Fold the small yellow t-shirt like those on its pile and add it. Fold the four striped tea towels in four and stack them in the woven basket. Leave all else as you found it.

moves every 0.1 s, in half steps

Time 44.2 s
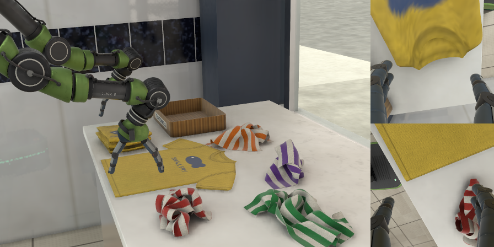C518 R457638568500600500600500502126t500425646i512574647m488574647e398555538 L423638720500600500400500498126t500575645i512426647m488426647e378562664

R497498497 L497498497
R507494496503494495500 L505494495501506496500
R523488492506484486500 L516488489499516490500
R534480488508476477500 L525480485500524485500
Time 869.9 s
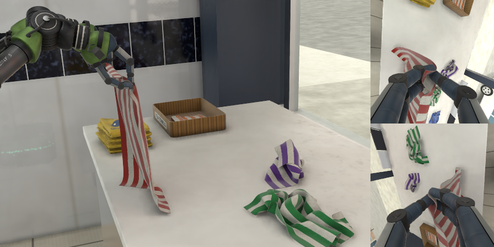C518 R458567541556582511420557480000t500495646i512503646m488506647e365562466 L435567604550582527574443535000t500503645i512496646m488496648e317561605

B461559500
B462557500
B464553499
B467549499
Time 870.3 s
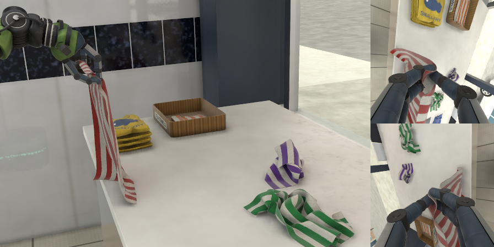C518 R434567559556582511420557480000t500495646i512503646m488506647e342562483 L412567621550582527574443535000t500503645i512496646m488496648e294561623

B471543500
L505500495501500502500 B476536500
B481528499
L507500494 B487521499
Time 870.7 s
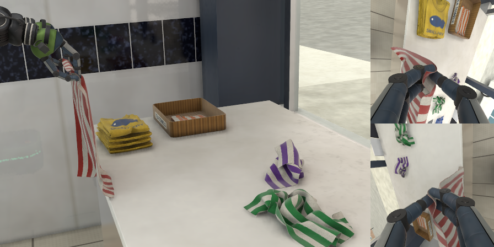C518 R419567570556582511420557480000t500495646i512503646m488506647e327562495 L396567633550582527574443535000t500503645i512496646m488496648e279562634

B493512500
hold
hold
hold
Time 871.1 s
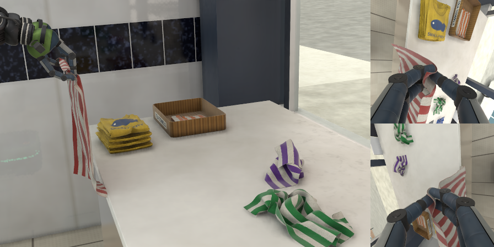C518 R417567572556582511420557480000t500495646i512503646m488506647e324562497 L394567635550582527574443535000t500503645i512496646m488496648e277562636

hold
hold
hold
hold
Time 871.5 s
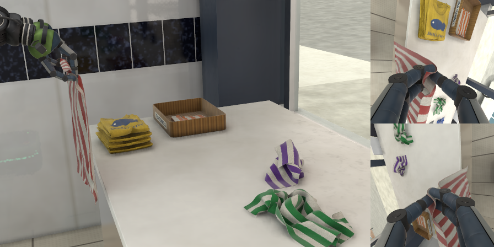C518 R417567572556582511420557480000t500495646i512503646m488506647e324562497 L395567634550582527575443535000t500503645i512496646m488496648e277562636

hold
hold
hold
hold
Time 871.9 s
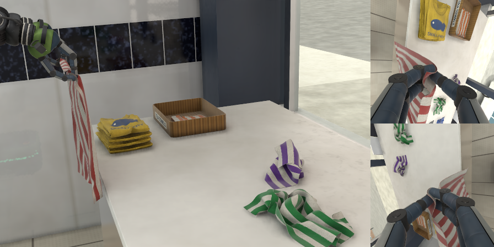C518 R417567572556582511420557480000t500495646i512503646m488506647e324562497 L395567634550582527575443535000t500503645i512496646m488496648e277562636

hold
R501526502499500502500 L501526502499500502500
R505552503499500504500 L503552503497498505500
R509574502500500506500 L505574505495498505500
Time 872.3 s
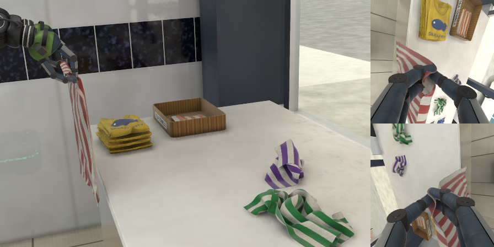C518 R417570572555583510420556480000t500495646i512503646m488506647e324562497 L395570635549583527575444536000t500503645i512496646m488496648e276562636

R511582501500500508500 L505582505495498505500
R511586501498500509500 L505584505496498507500
R513584503499500511500 L508582506496498507500
R529568508501500512500 L524568512492498508500
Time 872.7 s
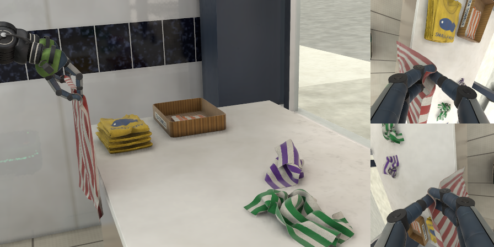C518 R419583572551585510417552480000t500495646i512503646m488506647e322561498 L396583635545585525577448538000t500503645i512496646m488496648e275561635

R548548515502500514500 L545550519490500509500
R566532521504500513500 L563532526488500508500
R573522523504500513500 L571522530488500508500
R557512517503500512500 L555512524
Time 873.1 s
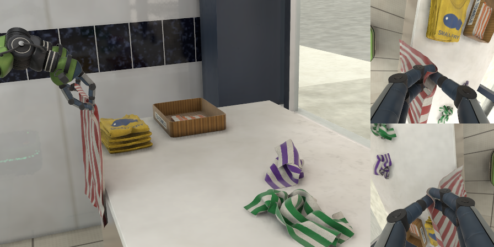C518 R427590575545589511413546481000t500495646i512503646m488506647e326564507 L404590638541589520579454541000t500503645i512496646m488496648e283564630

L531506514495500504500
R511500503
hold
hold
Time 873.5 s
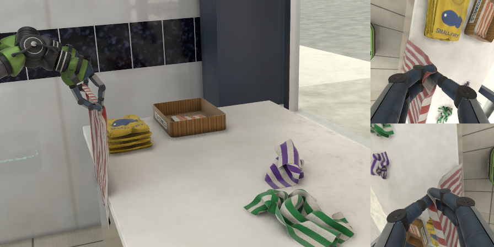C518 R432591577542590512412543481000t500495646i512503646m488506647e329565511 L408591640540590518579456542000t500503645i512496646m488496648e287565629

hold
hold
B501500500
B508500500
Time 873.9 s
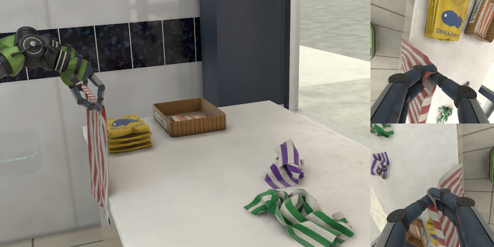C518 R432591576542590512412544481000t500495646i512503646m488506647e329565511 L408591640540590518579456542000t500503645i512496646m488496648e287565629

B520500501
L502500501 B532500502
B542500503
B550500503
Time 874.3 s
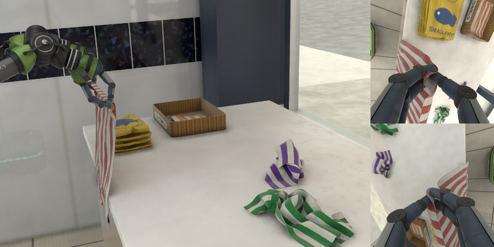C518 R441590580542590513412544481000t500495646i512503646m488506647e340565515 L418590644540590519579456542000t500503645i512496646m488496648e298565632

B556501503
B557501502
B555500502
B549500503
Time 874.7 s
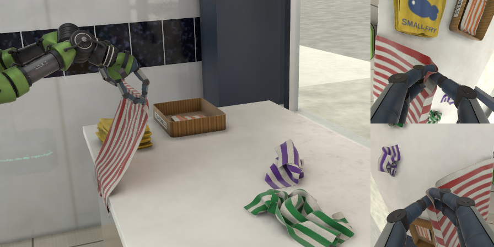C518 R465591590542590513412543480000t500495646i512503646m488506647e363565523 L441591654539590519579456543000t500503645i512496646m488496648e320565640

B542500503
B532500502
B520500501
B508500500
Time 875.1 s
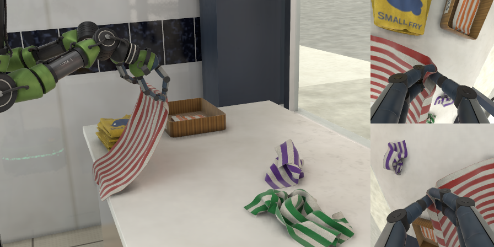C518 R479591595541590513412543479000t500495646i512503646m488506647e376565527 L454591659539590519579456544000t500503645i512496646m488496648e332565645

hold
hold
hold
hold
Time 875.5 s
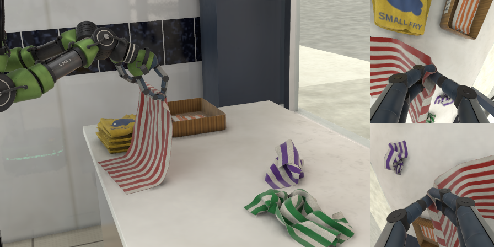C518 R477590595542590513413544479000t500495646i512503646m488506647e376565527 L452590658540590519579456543000t500503645i512496646m488496648e332565645

hold
hold
hold
hold
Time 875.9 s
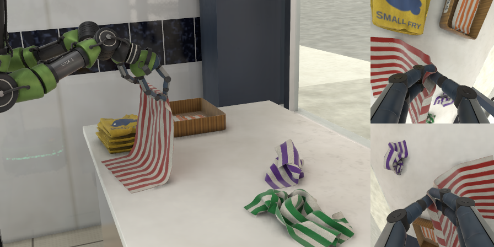C518 R479591595541590513412543479000t500495646i512503646m488506647e377565528 L454591659539590519579456544000t500503645i512496646m488496648e333565645

hold
hold
R500504500 L500504500
R500516500e501516502 L500516500e502516499
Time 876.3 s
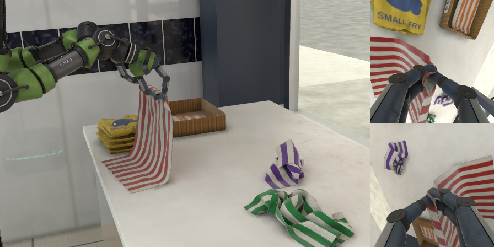C518 R478591595542590513412544479000t500495646i512503646m488506647e377565528 L453591659540590519579456543000t500503645i512496646m488496648e333565645

R500532500e500534500 L500532500e500534500
R499552498e500550500 L498552501e500550500
R498566499e498556499 L498566499e498556501
R498568499e498558499 L498568499e498558501
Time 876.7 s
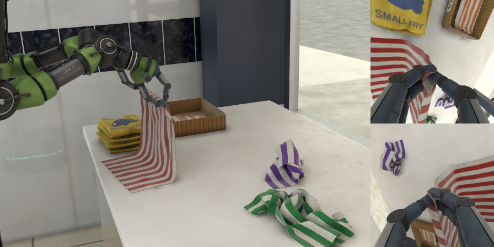C518 R478598595542590513412543479000t500495646i512503646m488506647e377571528 L454598659539590519579456543000t500503645i512496646m488496648e333571645

R498564499e499558498 L498564499e498558501
R498558499e500558500 L498558501e500558500
R498556499e500558500 L498556501e500558500
R498554501e500558500 L498552501e500558500
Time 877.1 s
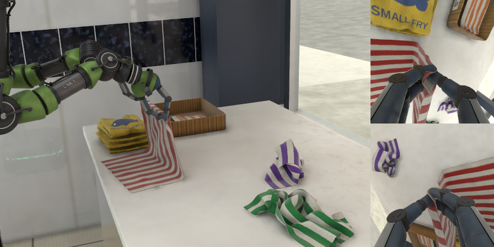C518 R478608595542590513412544479000t500495646i512503646m488506647e376580527 L454608659540590519579456543000t500503645i512496646m488496648e333580645

R498544501e502558501 L498542499e502558499
Re503542503 L498526499e502542499
hold
R499502498
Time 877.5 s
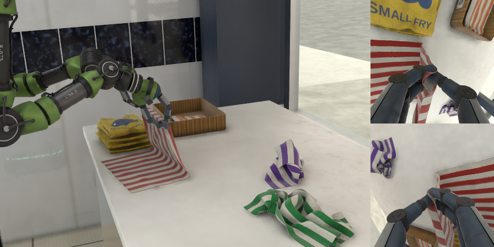C518 R478613596542590513412544479000t500495646i512503646m488506647e377588528 L454613659540590519579456543000t500503645i512496646m488496648e333587645

L498502501
hold
hold
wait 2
R521500507499500504500 L521500509499500502500
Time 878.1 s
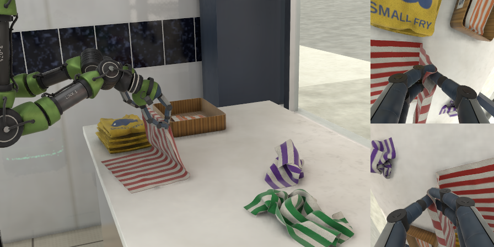C518 R478613595542590513412543479000t500495646i512503646m488506647e377588528 L454613659540590519579456543000t500503645i512496646m488496648e333588645

R542500515498500507500 L542500517496502507500
R562498522496498509500 L563500524494502510500
R570500526497498511500 L572500527495502512500
R574500527497498511500 L575500529495502512500
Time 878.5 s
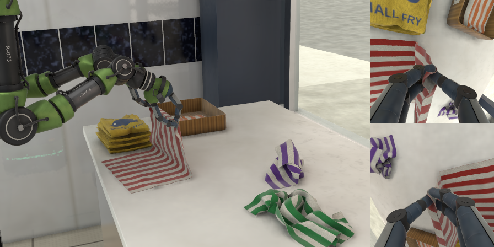C518 R487614599537592512410539478000t500495646i512503646m488506647e384589535 L463614662535592516581461544000t500503645i512496646m488496648e343589644

R572500525497500513500 L573498529493502512500
R570498526497500511500 L570498528493504510500
R569498524495500512500 L570498528493504510500
R570498526495498512500 L570498528494502510500
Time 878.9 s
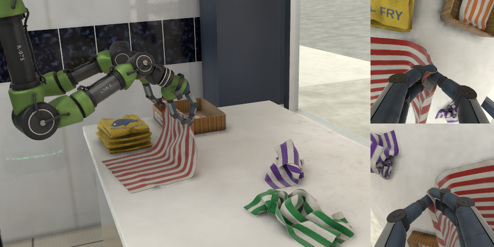C518 R498614603531595510408532477000t500495646i512503646m488505647e396589544 L474614666529595512584468544000t500503645i512496646m488496648e358589644

R572498525497498511500 L573498529494502510500
R572498525497498513500 L573498529494502510500
R567498525497500511500 L570498528494502510500
R549498517498500509500 L549498519496502507500
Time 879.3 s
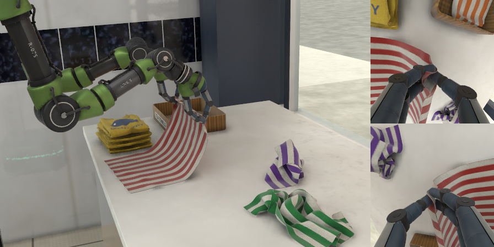C518 R509614607524597509406525476000t500495646i512503646m488505647e408587552 L486614671524597509586475544000t500504645i512496646m488496648e372587646

hold
R509496502
hold
L498498499500500500500
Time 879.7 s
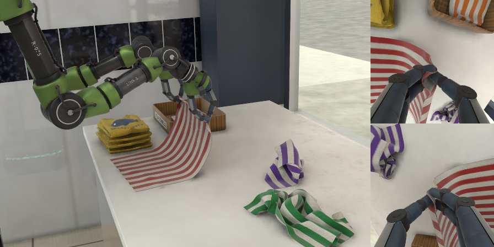C518 R512614608522597508406524476000t500495646i512503646m488505647e412586554 L488614672523597509587476543000t500504645i512496646m488496648e377586647

hold
hold
hold
L498498501
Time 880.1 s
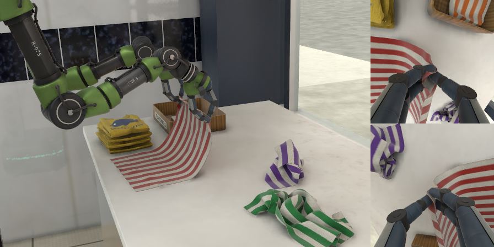C518 R512614608523597508406524476000t500495646i512503646m488505647e412586554 L488614672523597509587476543000t500504645i512496646m488496648e377586647

hold
hold
R489500497 L484500496
R476502494 L468502490501500502500
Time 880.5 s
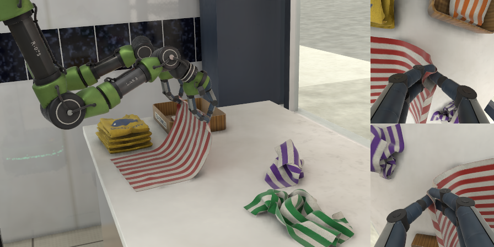C518 R511614608523597508406524476000t500495646i512503646m488505647e412586554 L487614671523597509587476543000t500504645i512496646m488496648e377586647

R464504489499502502500 L450504485499502502500
R455504488 L440504480
R450508485 L436508479499502502500
R449514483 L438514478501502502500
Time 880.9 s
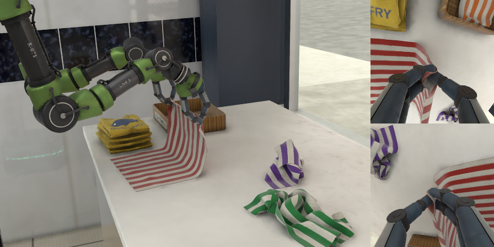C518 R505615606522597508405523477000t500495646i512503646m488505647e407587551 L479615669522597508587477543000t500504645i512496646m488496648e370588646

R449522481501502502500 L442520479501502502500
R450528479 L444526478501502502500
R448532479 L446532480
R448536477 L446534478
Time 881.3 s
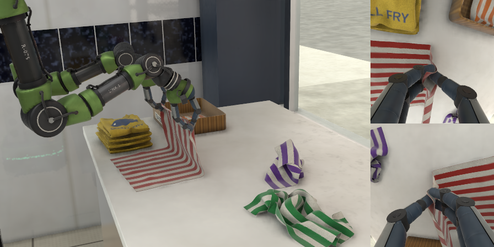C518 R497619603521597508405523478000t500495646i512503646m488505647e400589547 L470619665521597508588478542000t500504645i512496646m488496648e361589645

R448534477 L446536478499502502500
R448536477499502502500 L446534478
R448536477 L446534480
R448536479 L446536480
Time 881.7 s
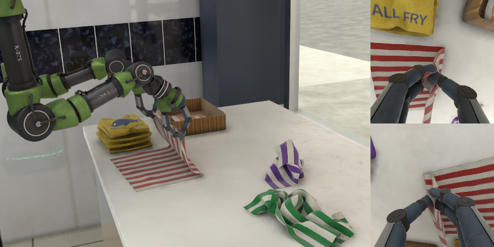C518 R489625600520598508405522478000t500495646i512503646m488505647e393589542 L462625662520598507589479541000t500504645i512496646m488496648e352590644

R448536479 L446536480
R448536477 L446536478501500502500
R448536477 L446536478
R448538477 L448538479501502502500
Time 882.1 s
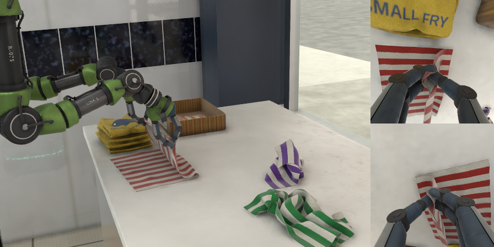C518 R481631597520598507405521478000t500495646i512503646m488505647e386589537 L454631659519598508589479541000t500504645i512496646m488496648e343589643

R450538479501502502500 L448540479
R450542479 L449542481
R451542481 L449542481
R450542479 L449542481
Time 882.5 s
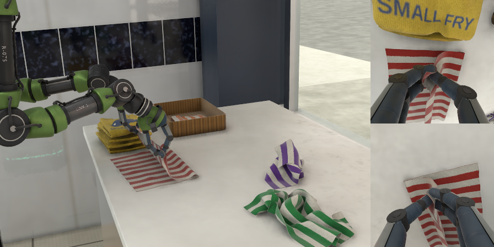C518 R474637594520598507404521479000t500495646i512503646m488505647e380589532 L447637656519598507589480540000t500503645i512496646m488496648e335588643

R451542481 L448542479
R450542479500502500500 L451542481500502500500
R450542479 L451540481
R452542478 L451542481
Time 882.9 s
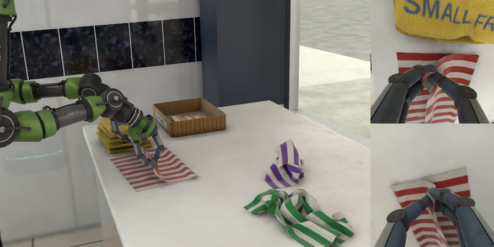C518 R466644591520598507404521480000t500495646i512503646m488505647e375587526 L439644653519598507589480540000t500503645i512496646m488496648e327586645

R450542479 L451540481
R453542480 L449542481
R460534482 L458534485
R474522489 L473522491
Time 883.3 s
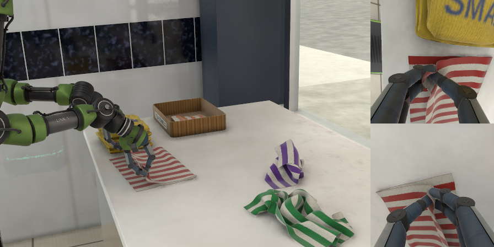C518 R459650588520598507404521480000t500495646i512503646m488505647e371586521 L432650650519598507590480540000t500503645i512496646m488496648e321584647

hold
hold
hold
hold
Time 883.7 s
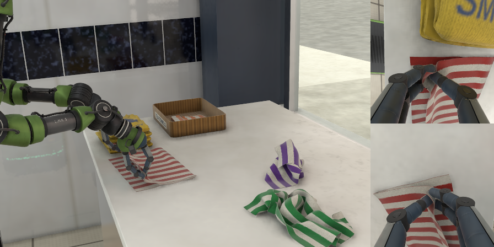C518 R459651587520598507404521480000t500495646i512503646m488505647e370585520 L431651650519598507590480540000t500503645i512496646m488496648e320584647

R495508497 L495508497
R493516496500502500500 L490516494
R490524493 L485524492500502500500
R488526493 L483526492
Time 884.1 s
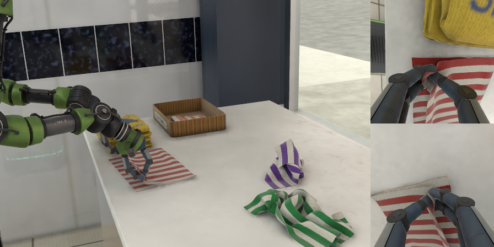C518 R458653587520598507404521481000t500495646i512503646m488505647e370585520 L430653649519598507590480539000t500503645i512496646m488496648e320584647

R488526493 L483528492
R488524495 L483526492
R490518494 L486520496
L491510496
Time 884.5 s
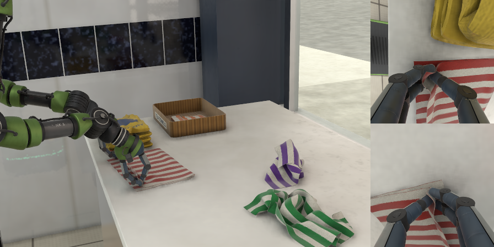C518 R456657586520598507404521481000t500495646i512503646m488505647e370585519 L428657648519598507590480539000t500503645i512496646m488496648e319583648

R498504499
hold
hold
hold
R500500500499502502500t500521488i500487493m500484492 Lt500480488i500513493m500517491
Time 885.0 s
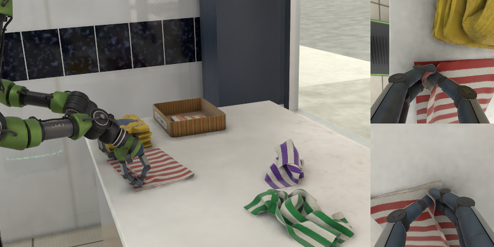C518 R456657586520598507404521481000t500495646i512503646m488505647e370585519 L427657648519598507590480539000t500503645i512496646m488496648e319583649

R498498499499502504500t500500497i500506499m500503498 L498498499499498502500t500501497i500494499m500497498
R496498499498502507500t500479500i500527501m500523500 L498498499497498505500t500524500i500479501m500473500
R495496497498500507500t500467500i500533501m500529500 L495496497497500505500t500530501i500472501m500467500
R494496500498500507500t500468500i500529500m500526500 L495496497497500505500t500529501i500474501m500469499
